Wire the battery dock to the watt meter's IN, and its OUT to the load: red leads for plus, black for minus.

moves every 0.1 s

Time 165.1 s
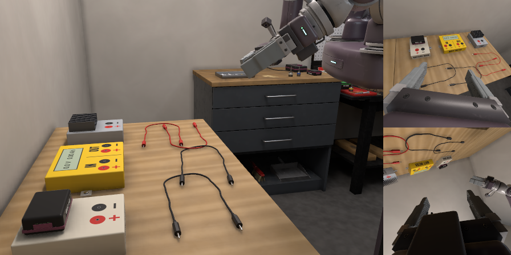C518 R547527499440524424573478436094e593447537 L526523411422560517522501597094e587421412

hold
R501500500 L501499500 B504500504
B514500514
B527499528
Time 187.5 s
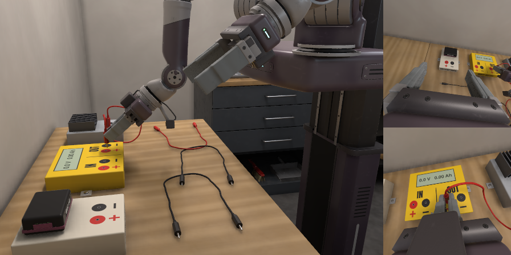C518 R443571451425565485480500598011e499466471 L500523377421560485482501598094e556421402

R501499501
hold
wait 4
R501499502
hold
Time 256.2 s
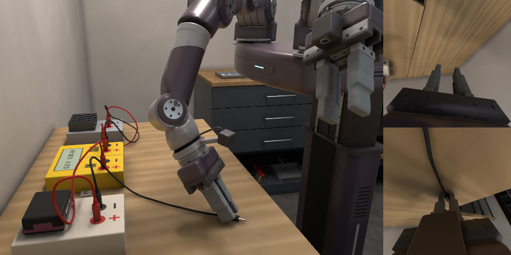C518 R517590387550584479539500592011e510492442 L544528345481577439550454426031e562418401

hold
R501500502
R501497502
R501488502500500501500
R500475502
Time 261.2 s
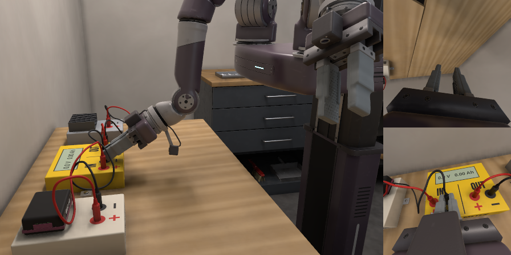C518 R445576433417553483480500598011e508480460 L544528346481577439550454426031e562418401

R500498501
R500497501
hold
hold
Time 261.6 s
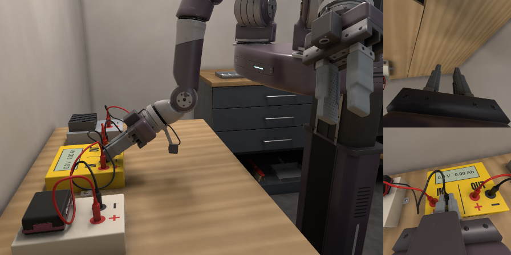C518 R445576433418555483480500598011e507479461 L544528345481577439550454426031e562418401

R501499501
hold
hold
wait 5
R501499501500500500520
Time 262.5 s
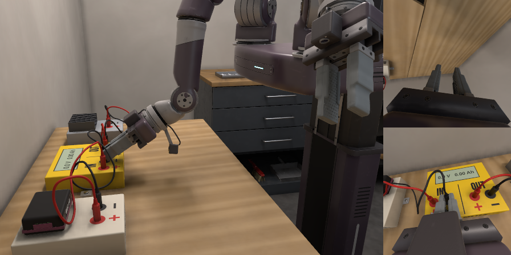C518 R445576433418554483480500598011e507479461 L544528345481577439550454426031e562418401

hold
hold
hold
R500499502
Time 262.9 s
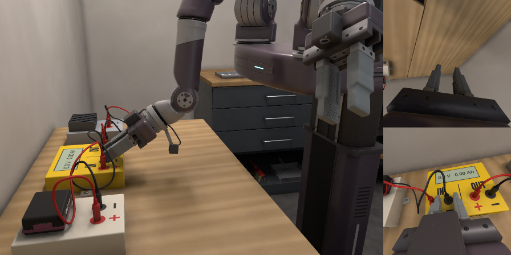C518 R445576433418554483480500598031e508479461 L544528345481577439550454426031e562418401

R502495502
R506489503
R513478504
R520467505
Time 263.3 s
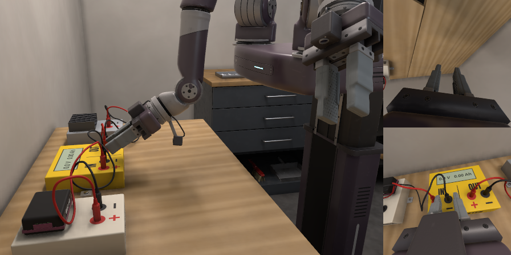C518 R448571434418554483480500598031e509474461 L544528345481577439550454426031e562418401

R528457507
R533452508
R534452508
R532456508
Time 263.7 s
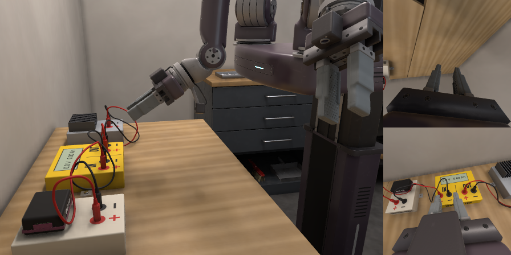C518 R463549437418554483480500598031e521454465 L544528345481577439550454426031e562418401

R524466507
R516477505
R508488503
R502495501
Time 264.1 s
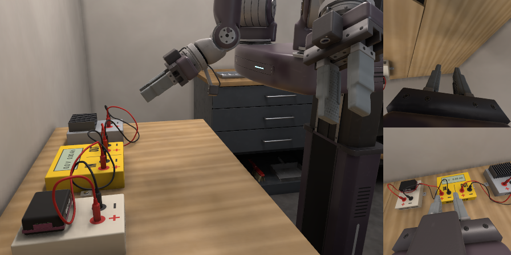C518 R470540438418554483480500598031e528444469 L544528345481577439550454426031e562418401

hold
hold
hold
hold
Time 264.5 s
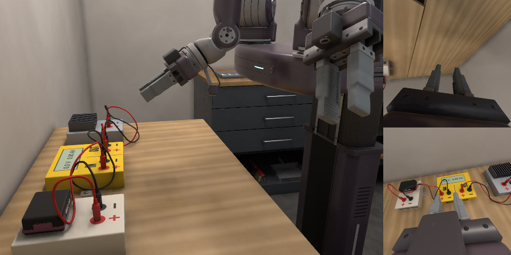C518 R470540438418554483480500598031e528444469 L544528345481577439550454426031e562418401

hold
hold
hold
hold
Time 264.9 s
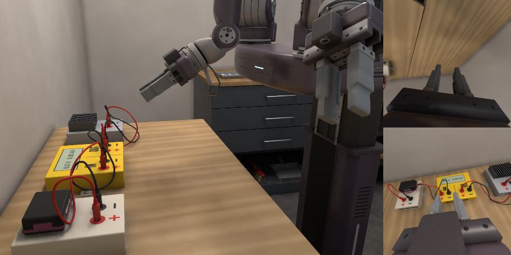C518 R470540438418554483480500598031e528444469 L544528345481577439550454426031e562418401

done
